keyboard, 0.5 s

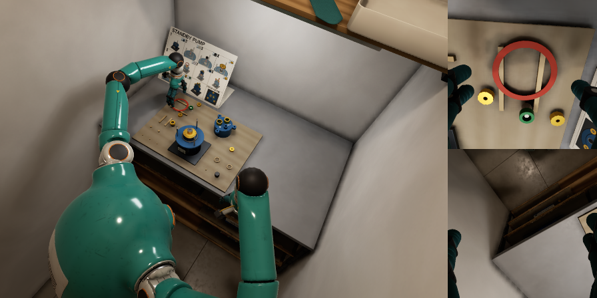R 123 786 296, 0 100 0, -49 0 87, 126, tips 0 -75 146, 12 74 147, -12 74 147. L -132 1068 1061, 1 100 -1, 50 0 87, 104, tips 0 61 146, 12 -60 147, -12 -60 147. Base. Camera 1145, 9 82 57, 99 -11 0

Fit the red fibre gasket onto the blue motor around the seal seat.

L> z17 thumb 0 11 0 index 0 -10 0 middle 0 -10 0
